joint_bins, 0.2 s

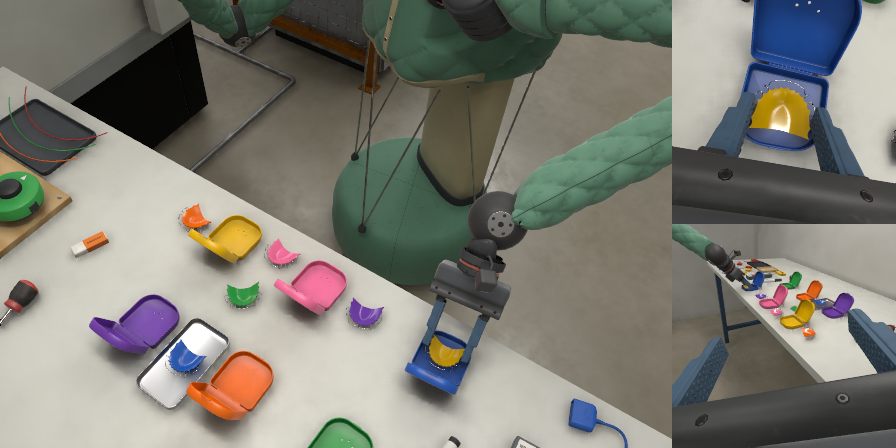R joints 39 19 -16 122 -81 71 -41, 636 -7 245, -3 100 -7, 95 5 29, 110. L joints 51 124 -76 129 -136 41 80, 425 793 26, 53 44 -72, 64 -77 0, 52. Torso joints 502. Camera 754 1113 867, -24 -57 -79, -92 39 1

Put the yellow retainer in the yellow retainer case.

128 128 128 128 128 128 128 255 128 128 129 128 129 128 128 110 128
